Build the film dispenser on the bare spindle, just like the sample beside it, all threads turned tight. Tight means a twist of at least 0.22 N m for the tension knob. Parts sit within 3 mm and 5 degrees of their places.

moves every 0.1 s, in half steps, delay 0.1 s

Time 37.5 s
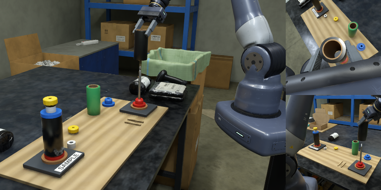C519 R498541550456573448424500565057e572470517

hold
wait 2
R501500498
R499500497
hold
hold
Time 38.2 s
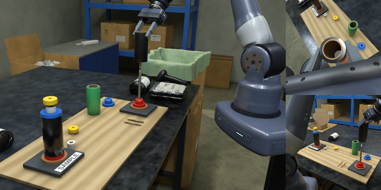C519 R498542550456573448424500565057e571470517

R501498498
hold
R501502498
R503520499
R503540499
R501558498
R501572498
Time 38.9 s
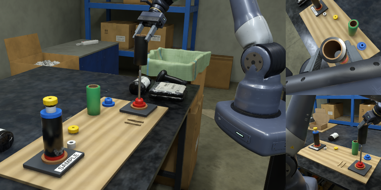C519 R498546550456573448424500565057e570471518

R503580499
R503578499
R503578499
R501578498
R503572499
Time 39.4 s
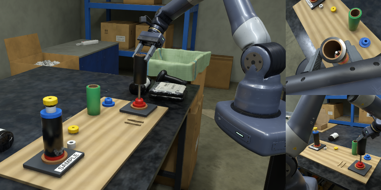C519 R498568550456573448424500565057e565477525

R503564499
R503546499
R501532498
R500524500
R501522498
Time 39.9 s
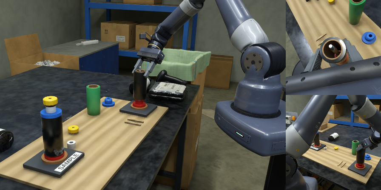C519 R498584550456573448424500565057e561483531

R503520499
R503518499
R503510499
hold
hold
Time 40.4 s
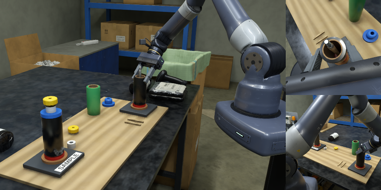C519 R498589550456573448424500565057e559486533

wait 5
R503498499500500500518
hold
hold
hold
hold
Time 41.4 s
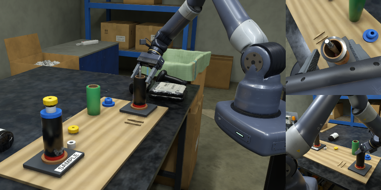C519 R498589550455573448424500565075e559486533

R501500498
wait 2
R505478504
R511452512
R512424521499502502500
R506406527497502503500
R473412533491506508500
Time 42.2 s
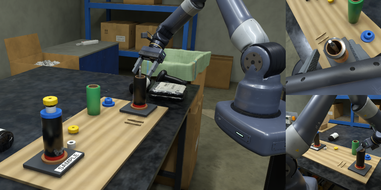C519 R500580552455573449424499566075e563482531

R432432537485510514500
R400476531480512517500
R388518521481514519500
R388550515482514517500
R402570513484512516500
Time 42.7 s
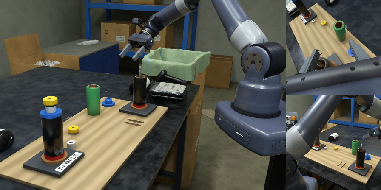C519 R481568561442560444431500572075e558489536

R424592509489510515500
R444606505493510510500
R470608503496506505500
R487602500499504504500
R498582499
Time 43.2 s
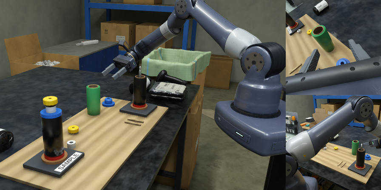C519 R462592563433547443436501577075e545513545

R501552498
R503524499
hold
hold
hold
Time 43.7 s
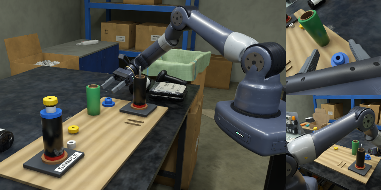C519 R461605563431547444437500578075e543522547

R501514498500500500483
R501532498
R501546498
R501550498
R501544498
R500530500502500501500
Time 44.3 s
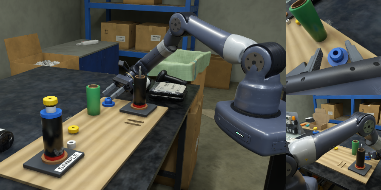C519 R461614563432547444437501578058e542530549

R501516498
R501504498
hold
hold
R503498499500500500460
R503498499500500500460
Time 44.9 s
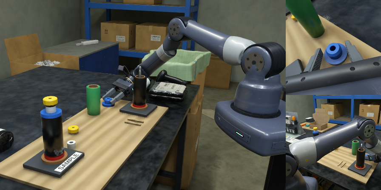C519 R461618563431547444437500578058e541533549

R501498498500500500460
R501498498500500500460
R501498498500500500462
hold
R501486498
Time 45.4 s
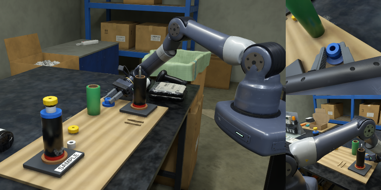C519 R461618563431547444437500578035e541533549

R501462498
R501430498
R503402497501498498500
R507390479504492489500
R514396450509486471500
